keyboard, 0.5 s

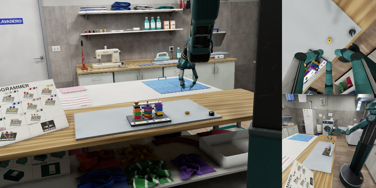R 235 290 1365, 0 100 0, 37 0 -93, 37, tips 0 -27 153, 23 13 152, -23 13 153. Base. Camera 473, -1 23 97, 100 5 0

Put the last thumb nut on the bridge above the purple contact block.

> d5 w1
